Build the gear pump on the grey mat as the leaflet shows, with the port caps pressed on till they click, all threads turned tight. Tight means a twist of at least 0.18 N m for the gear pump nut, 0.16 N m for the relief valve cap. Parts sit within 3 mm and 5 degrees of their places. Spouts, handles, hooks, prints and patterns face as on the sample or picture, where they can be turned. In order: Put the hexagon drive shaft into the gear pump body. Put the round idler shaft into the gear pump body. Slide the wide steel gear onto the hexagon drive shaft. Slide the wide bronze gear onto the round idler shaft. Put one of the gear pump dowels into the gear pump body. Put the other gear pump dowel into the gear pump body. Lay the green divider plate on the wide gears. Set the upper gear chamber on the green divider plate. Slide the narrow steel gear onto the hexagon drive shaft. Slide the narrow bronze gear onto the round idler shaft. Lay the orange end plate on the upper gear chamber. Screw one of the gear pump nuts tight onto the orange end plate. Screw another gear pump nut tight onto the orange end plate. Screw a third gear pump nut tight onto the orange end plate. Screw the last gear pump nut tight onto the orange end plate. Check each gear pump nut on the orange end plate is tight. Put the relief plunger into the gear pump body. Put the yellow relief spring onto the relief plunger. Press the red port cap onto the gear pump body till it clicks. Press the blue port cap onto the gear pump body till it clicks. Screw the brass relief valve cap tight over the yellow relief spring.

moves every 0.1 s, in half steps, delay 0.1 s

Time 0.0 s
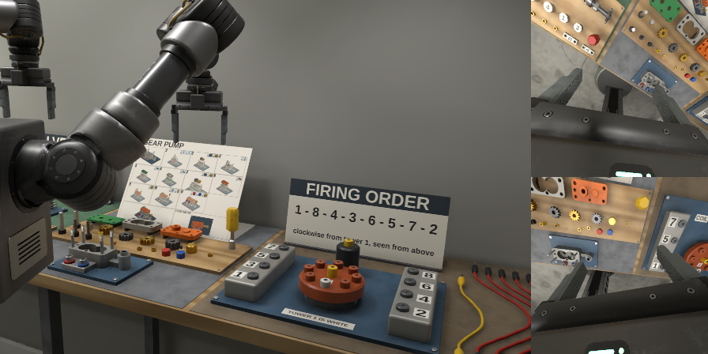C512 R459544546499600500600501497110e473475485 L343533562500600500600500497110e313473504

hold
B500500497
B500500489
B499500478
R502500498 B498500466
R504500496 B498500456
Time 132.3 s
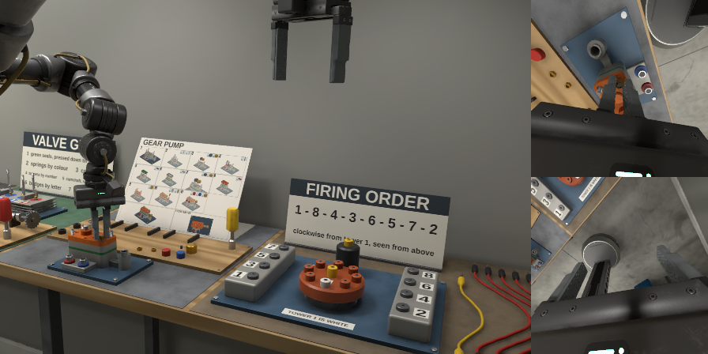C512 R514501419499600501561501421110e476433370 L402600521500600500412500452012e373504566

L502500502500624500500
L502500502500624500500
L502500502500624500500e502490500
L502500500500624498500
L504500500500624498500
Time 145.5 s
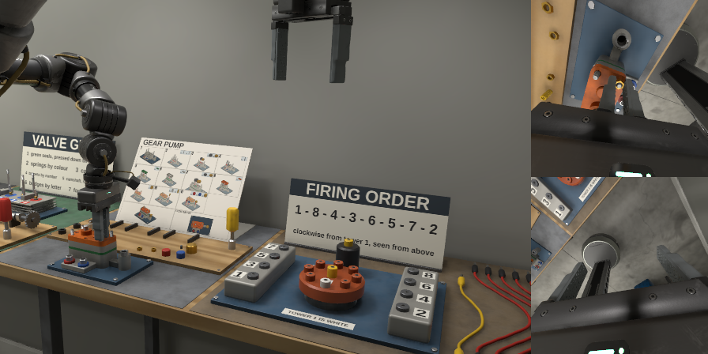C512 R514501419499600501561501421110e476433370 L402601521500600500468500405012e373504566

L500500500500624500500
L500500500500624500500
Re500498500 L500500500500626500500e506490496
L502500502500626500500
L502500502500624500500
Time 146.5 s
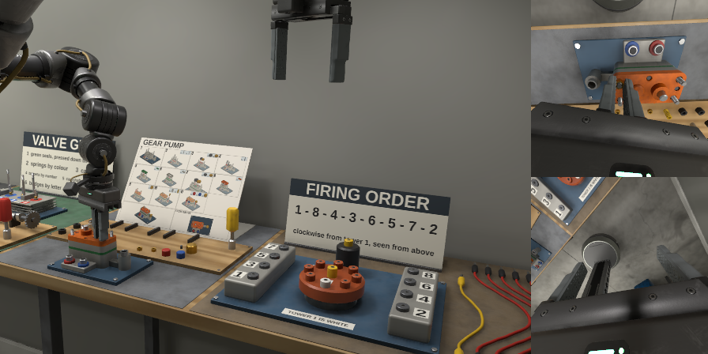C512 R514501419499600501561501421110e476432370 L402601521499600500421500562012e374501565

L504500500500624500500
L504500500500626500500
L504500500500624500500
L504500498500626498500e504494498
L504500498498624498500
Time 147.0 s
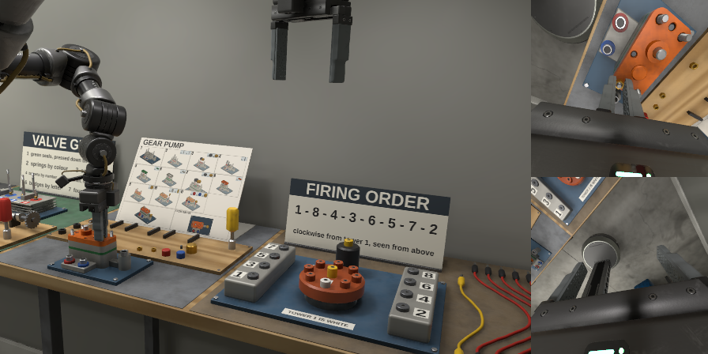C512 R514501420499600501561501421110e476432370 L402601521499600500510500599012e375499565

L504500498498626500500
L504500498498624500500e506492496
L504500498500620500500
L504500498500594498500
L502500496498566498500
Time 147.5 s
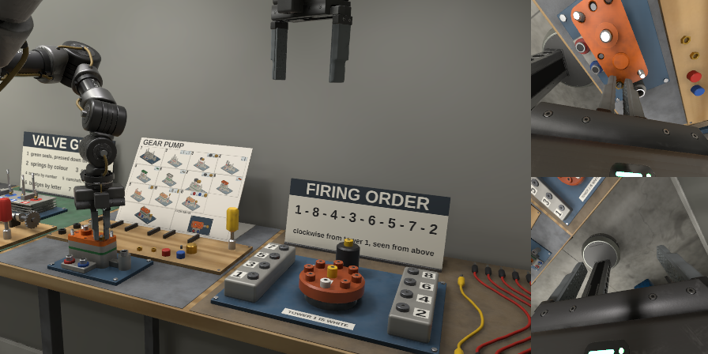C512 R514501420499600500561501421110e476432370 L402601522500600500593500536012e376497564

L502500496498548500500
L502500496498542500500
L502500496500542500500
L502500496500546500500
L502500496500570500500e506490496
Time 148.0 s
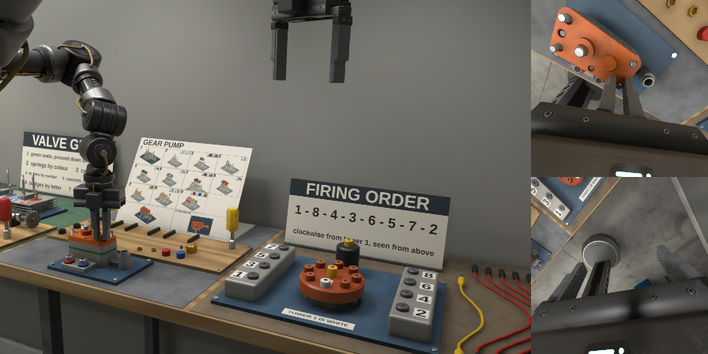C512 R514501420499600500561501421110e476432370 L402601522500600500600500496012e376497564

L502500496498592500500
L502500496498574500500
hold
hold
hold
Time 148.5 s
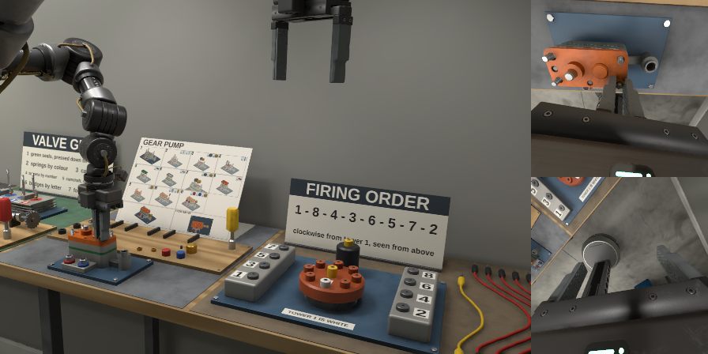C512 R514501420499600500561501421110e476432370 L402601522500600500583500444012e377496564

L500490498500500500510
L500482498500492500505
L500482498500454498500
L500490498500412498500
L498498498500384500500e498502502
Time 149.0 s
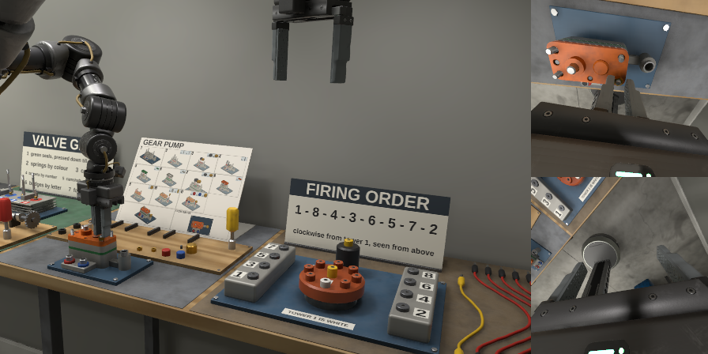C512 R514501419499600501561501421110e476432370 L402599521500600500591500458017e377494564

L500500500498376500500
L500500502500376500500
L500502500500376500500
L500500500500376500500e502504498
L500500498500374500500
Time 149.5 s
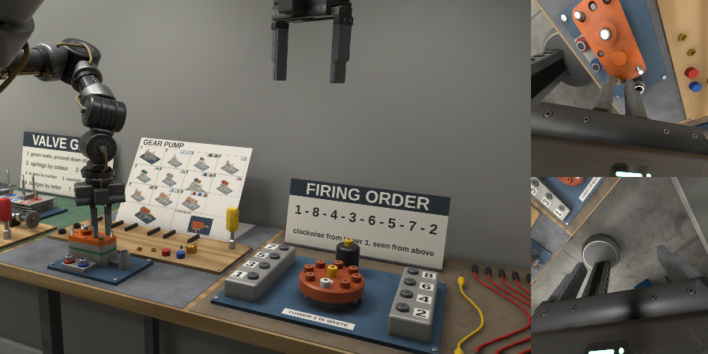C512 R514501420499600500561501421110e476432370 L402599521500600500585500553017e376496565

L500498500500376500500
L500500500500376500500
L500500500500376500500e496506502
L500500500500374500500
L498500500500376500500
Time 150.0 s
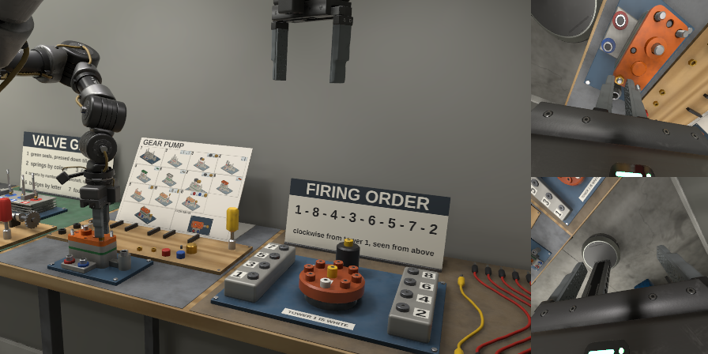C512 R514501420499600501561501421110e476432370 L402599521500600500511500599017e375497565

L498500500500376500500e498504500
L498500500500376500500
L500500500500376500500
L500498500500376500500
L500500500500376500500e500506500
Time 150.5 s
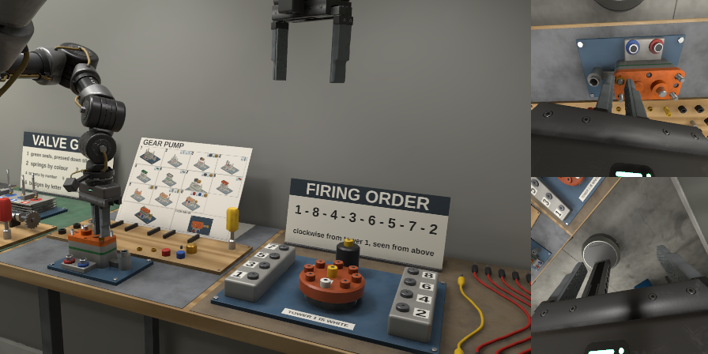C512 R514501420499600501561501421110e476433370 L402599521500600500416500554017e374498566

L500500500500376500500
L500500500500374500500
L500500500500376502500
L500500500500376502500e502504500
L500500500500376500500
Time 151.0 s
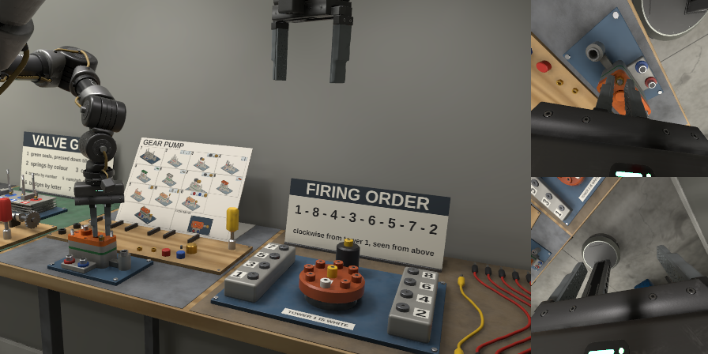C512 R514501419499600501561501421110e476433370 L402599521500600500406500467017e373500566

L500500500500376500500
L500500498500376500500e498506502
L500502500500384500500
L500508500500420500500
L498516500500462500500
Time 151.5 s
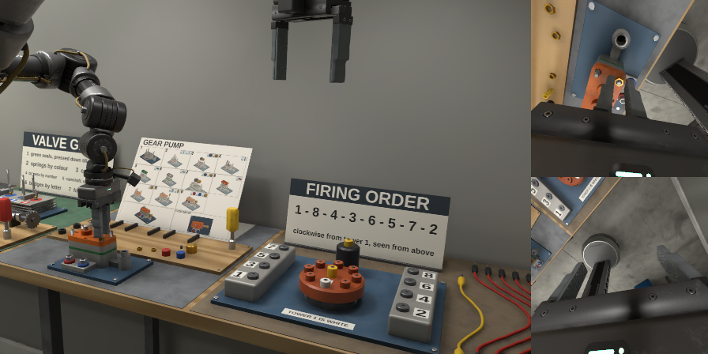C512 R514501419499600501561501421110e476432370 L402599521500600500484500401017e373502566

L500514500
hold
hold
L498500500500500500491
hold
L500500500
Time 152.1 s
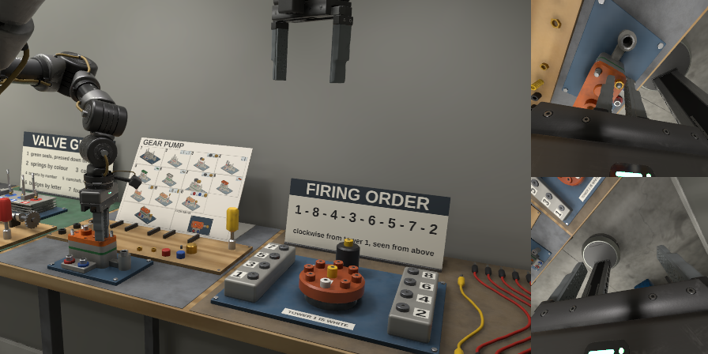C512 R514501420499600501561501421110e476432370 L402601521500600500493500400017e373504566

hold
L500500500500508500500
L500500500500546500495
L500500500500588500504e504490498
L500500500500614500500
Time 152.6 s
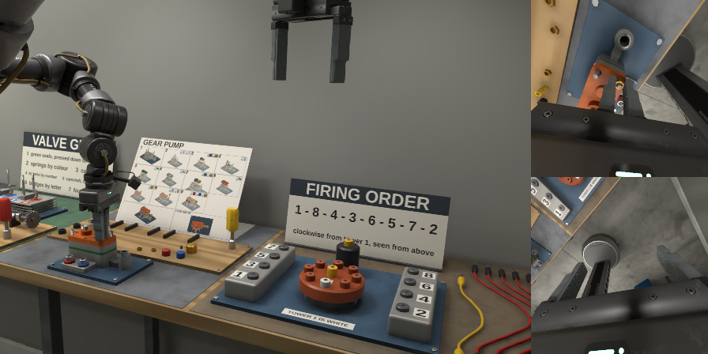C512 R514501419499600501561501421110e476432370 L402601521500600500476500403012e373504566

L500500500500622500500
L500500500500624500500
L500500500500626500500e506490498
L500500502500626500500
L502500502500624500500
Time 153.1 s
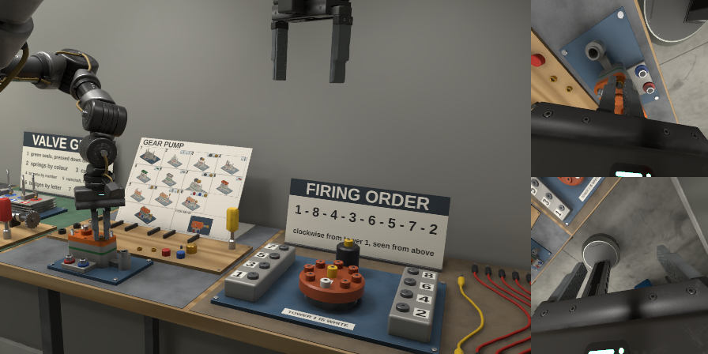C512 R514501420499600501561501421110e476432370 L402601521500600500406500467012e374502566

L502500502500624500500e506490498
L502500502500624498500
L502500502500626498500
L504500502500624498500e504492498
L504500502500624498500
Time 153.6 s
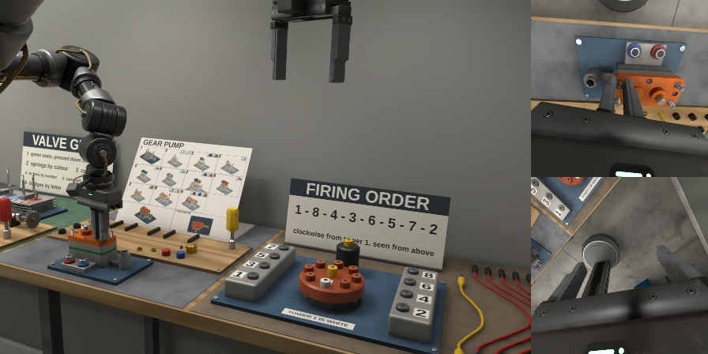C512 R514501419499600501561501421110e476432370 L402601521500600500416500554012e375500565

L504500500500624498500
L504500500500624498500e506490496
L504500500500624498500
L504500500500624500500
L504500498500624500500
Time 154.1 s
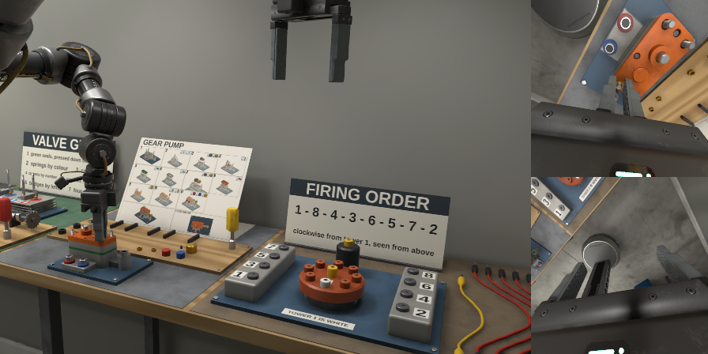C512 R514501420499600500561501421110e476432370 L402601521500600500500500600012e376498565

L504500498500626500500e506492496
L504500498498624498500
L504500498498624500500
L504500498498624500500e502494498
L504500496498626500500
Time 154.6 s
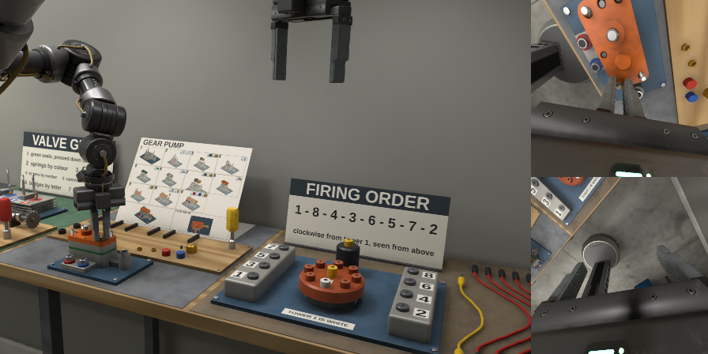C512 R514501420499600500561501421110e476433370 L402601522500600500584500554012e377497564

L502500496498624498500e492510505
L502500496498624498500
L502500496498618500500
L502500496500580500500
hold
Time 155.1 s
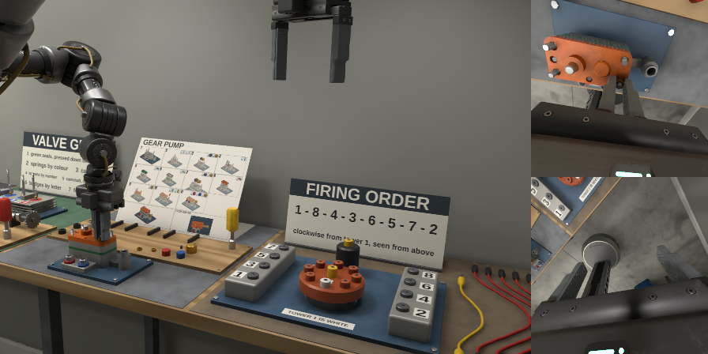C512 R514501420499600500561501421110e476432370 L402601522500600500587500451012e376497564

hold
hold
L500490498498500500510
L500482498498492500505
L500480498500454500500
L500486498500412500500
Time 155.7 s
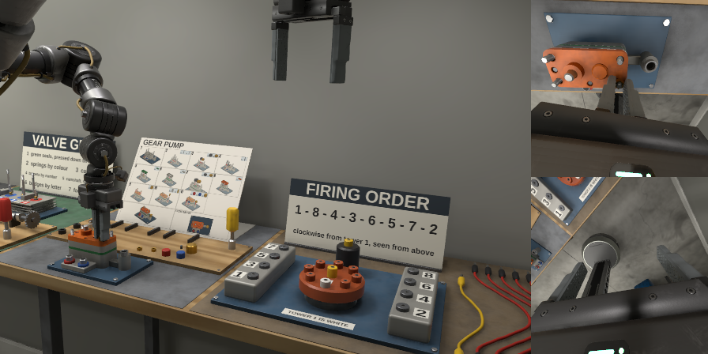C512 R514501420499600500561501421110e476433370 L402601522500600500583500444021e376497565

L498498498500384500500e500504500
L500500500500376500500
L500500500500376500500
L500502500500374500500
L498500500500376500500e498506500
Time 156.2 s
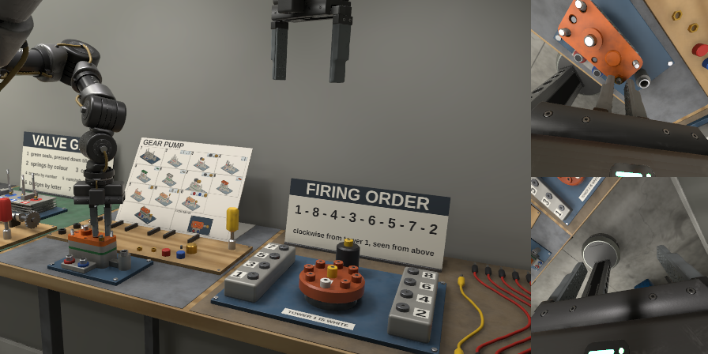C512 R514501419499600501561501421110e476432370 L402599521500600500599500515017e375497565

L500500500500376500500
L500498500500376500500
L500498500500376500500
L498500500500374500500e500504500
L500502500500376500500
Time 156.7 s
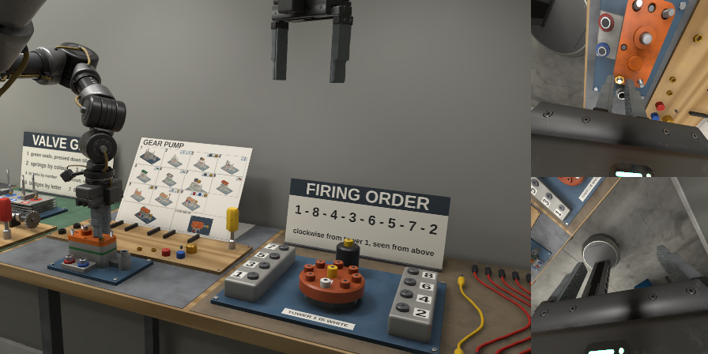C512 R514501419499600501561501421110e476433370 L402599521500600500530500595017e374498566

L500500500500376500500
L500500500500376500500
Re498500500 L500498500502376500500e500504500
L500500500502374500500
L500500500500374500500
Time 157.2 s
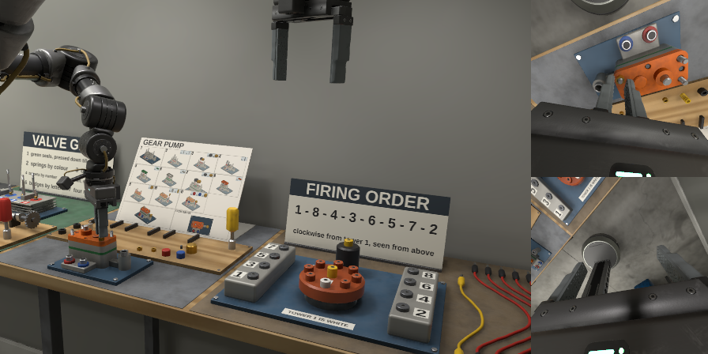C512 R514501419499600501561501421110e476432370 L402599521500600500436500577017e373500566

L500500498500374500500e500504502
L500500500500376500500
L500500500500376500500
L500500500500374500500e498504502
L498500500500374500500
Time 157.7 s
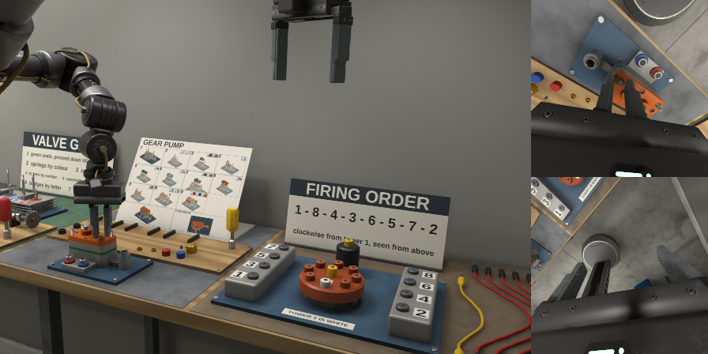C512 R514501419499600501561501421110e476432370 L402599521500600500401500487017e373501566

L500500500500376500500
L500500500500376500500
L500500500500376500500e498504502
L498502500500384500500
L498510500500420500500
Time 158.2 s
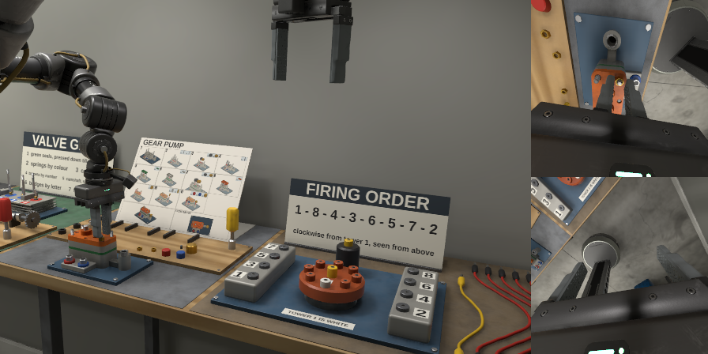C512 R514501419499600501561501421110e476432370 L403599521500600500450500414017e372503566

L500518500
L500516500
L500508500500500500500
hold
L500500500500500500491
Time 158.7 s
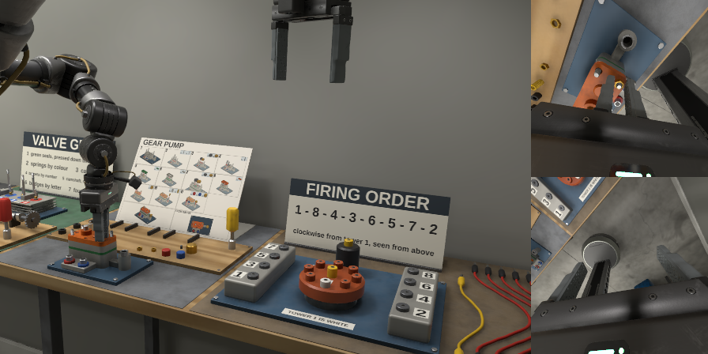C512 R514501420499600500561501421110e476432370 L402601521500600500493500400017e372505566

hold
L500500500
hold
L500500500500508500494
L500500500500542500494
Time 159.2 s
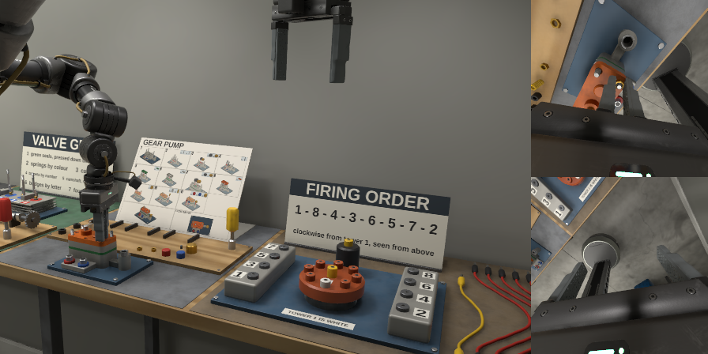C512 R514501420499600501561501421110e476432370 L402601521500600500493500400012e372505566

L500500500500584500500e504490498
L500500500500610500500
L500500500500618500500
L500500500500620500500
L500500500500620500500e504490500
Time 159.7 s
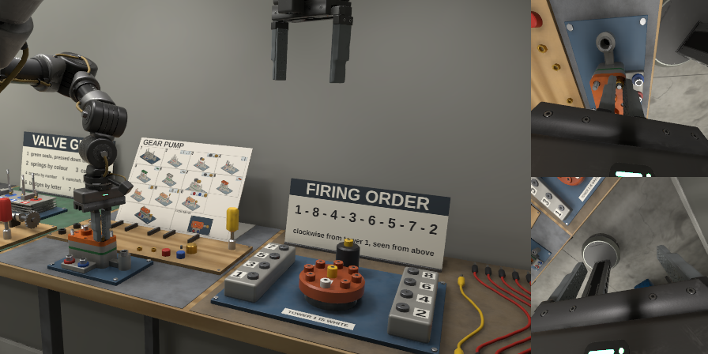C512 R514501419499600501561501421110e476432370 L402601521500600500436500423012e373504566

L500500502500620500500
L502500502500620500500
L502500502500620500500
L502500502500618500500e504490498
L502500502500620500500
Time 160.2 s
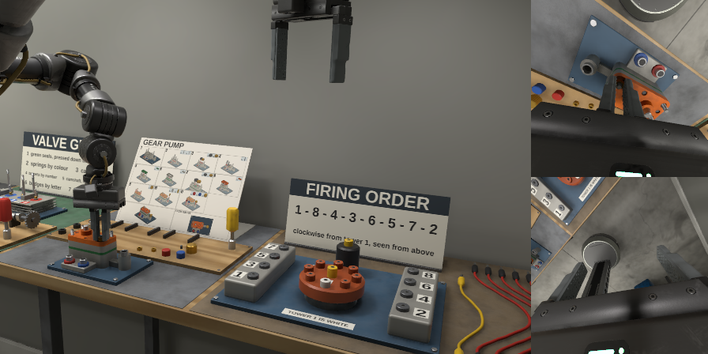C512 R514501419499600501561501421110e475433370 L402602521500600500402500519012e373503566

L502500502500620500500
L504500502500620500500
L504500500500620498500e506490498
L504500500500618498500
L504500500500620498500
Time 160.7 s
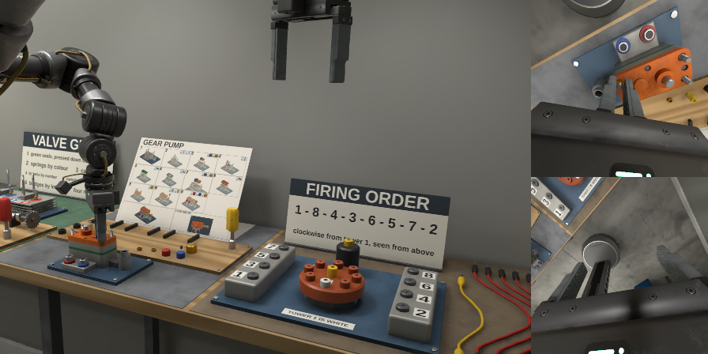C512 R514501420499600501561501421110e475433370 L402602521500600500459500591012e374501565

L504500500500620500500
L504500500500620500500e504492498
L504500498500618500500
L504500498498612498500
L504500498498576498500
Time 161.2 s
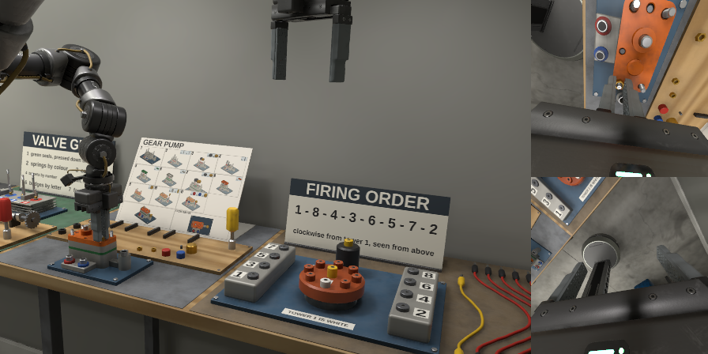C512 R514501420499600501561501421110e476432370 L402602522499600501552500585012e376499565

L504500498498536500500
hold
hold
hold
L504500498500512498500e504496498
L504500498500524498500
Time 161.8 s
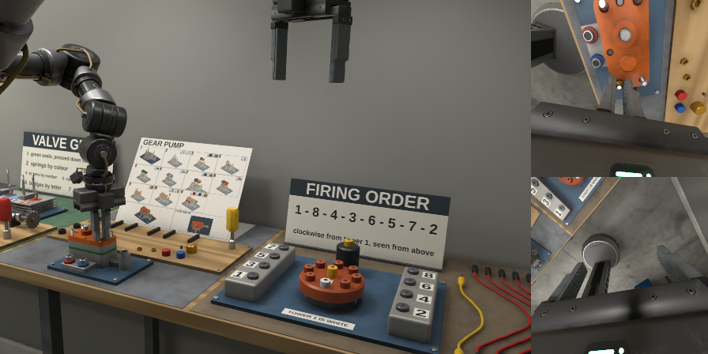C512 R514501420499600501561501421110e476432370 L402602522499600500572500570012e375499565

L504500498500534498500
L504500498500536498500
L504500496500536500500
L504500496498536500500
L504500496498536500500
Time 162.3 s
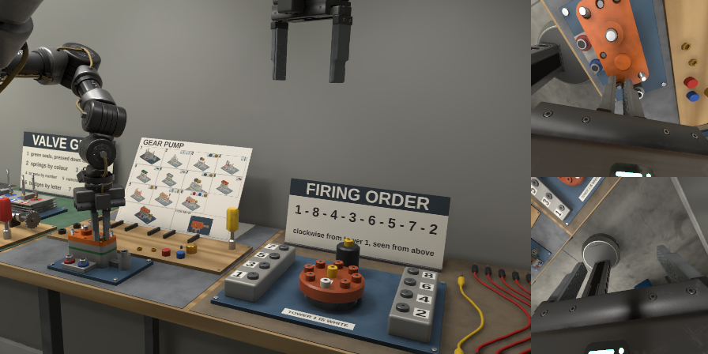C512 R514501420499600501561501421110e476432370 L402602522500600500585500553012e376498565

L504500496498538498500
L502500496500538498500
L502500496500536498500e506494496
L502500498498528500500
L502500498498520500500
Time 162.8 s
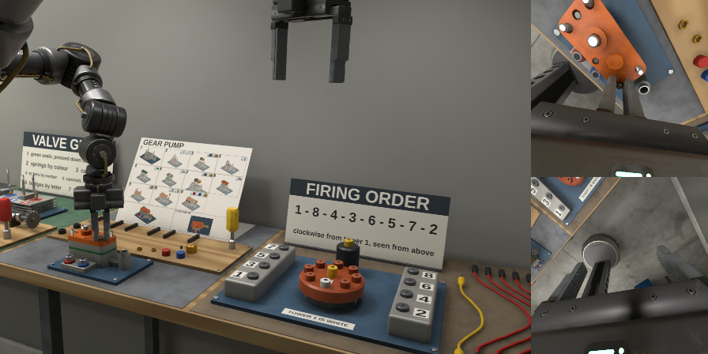C512 R514501420499600500561501421110e476432370 L402602522500600501597500523012e376498564

L502500498498514500500
L502500498500514500500
L502500498500514500500
L502500498500514498500
hold
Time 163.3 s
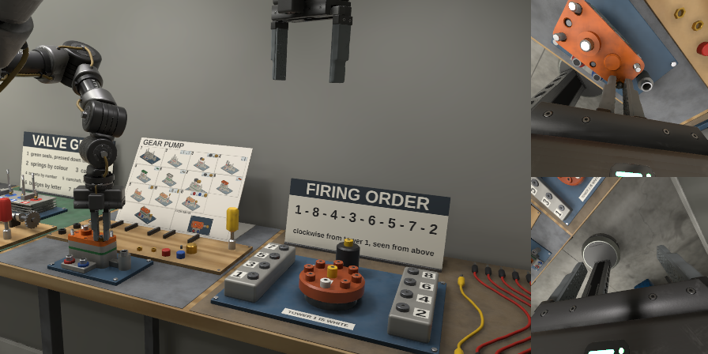C512 R514501420499600500561501421110e476432370 L402602522500600500599500510013e376497564

hold
L502500498500502500500
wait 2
L502500498500502500510
L502500498500502500504
hold
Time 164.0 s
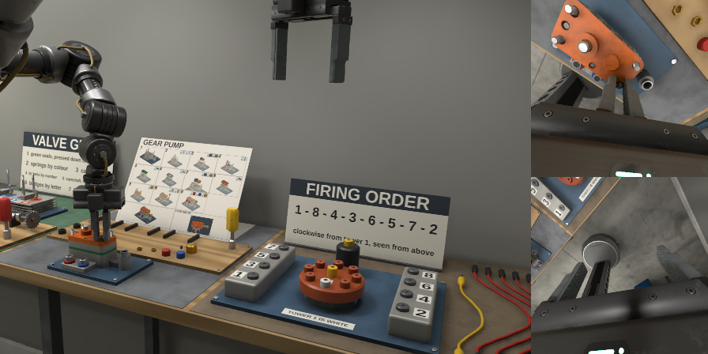C512 R514501420499600500561501421110e476432370 L402602521500600500600500507013e376497564

hold
L500492500
L500478500
L500466504500490500510
L497462512500474500500
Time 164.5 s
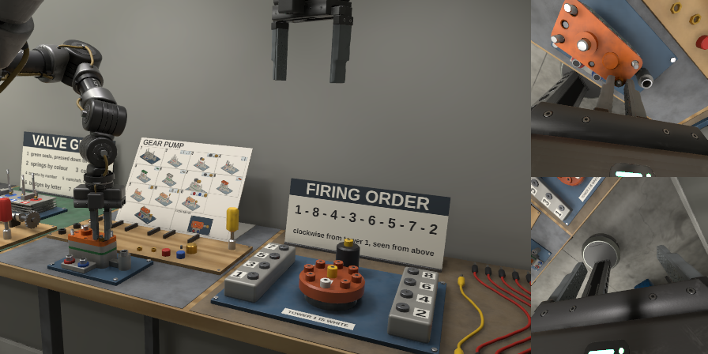C512 R514501420499600500561501421110e476432370 L402600521500600500600500506017e377496564

L494470522500454500500
L495478532500434500500
L493490538500422500500e467488515
L493496542500418500500
L493502542500418500500
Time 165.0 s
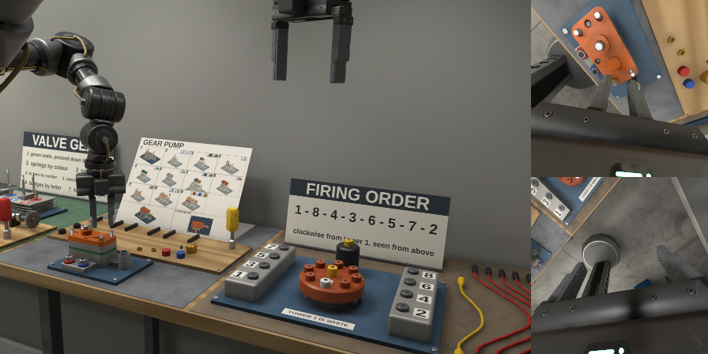C512 R514501419499600501561501421110e476432370 L402594526500600500590500544027e370491567

L495506540500418500500
L495508540500416500500
L493510540500416500500
L493512542500416500500e471510510
L493514540500418500500e471512510
